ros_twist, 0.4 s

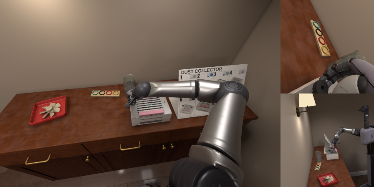R 499 -243 971, 0 0 -100, 100 -3 0, 18, tips 13 23 105, 20 55 105, 5 53 105, -9 36 47. Base. Head -33 46. Camera 119 -47 1484, 58 -38 -72, -55 -83 0

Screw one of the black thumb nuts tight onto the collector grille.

twist: {linear: {x: -0.002, y: 0.001, z: 0.017}, angular: {x: 0.00, y: 0.00, z: 0.00}}
gripper: {position: 0.004}
thumb: {thumb_x: 0.000, thumb_y: 0.000, thumb_z: 0.000}
index: {index_x: 0.000, index_y: 0.000, index_z: 0.000}
middle: {middle_x: 0.000, middle_y: 0.000, middle_z: 0.000}
ring: {ring_x: 0.000, ring_y: 0.000, ring_z: 0.000}
cmd_vel: {linear: {x: 0.000, y: 0.000}, angular: {z: 0.000}}
head: {pan: 0.00, tilt: 0.00}
